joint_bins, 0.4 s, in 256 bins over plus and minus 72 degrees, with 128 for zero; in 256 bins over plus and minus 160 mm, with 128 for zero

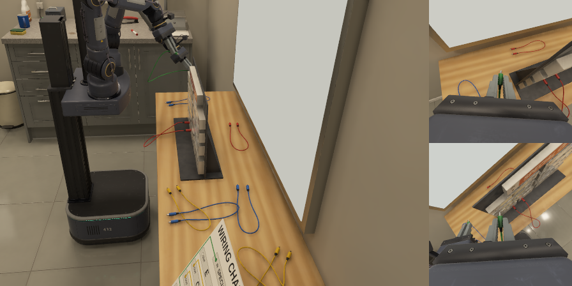R joints -55 4 -20 114 -46 64 89, 403 -147 388, 45 -20 -87, -58 -81 -11, 10. L joints -54 39 -34 118 -25 -8 25, 503 -7 242, 63 -31 -71, -44 -90 0, 11. Torso joints 582. Base. Camera 297 -1945 950, 15 85 -51, 99 -15 4

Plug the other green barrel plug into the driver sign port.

130 126 127 129 128 126 124 1 122 129 123 129 133 129 130 1 128 128 128 128
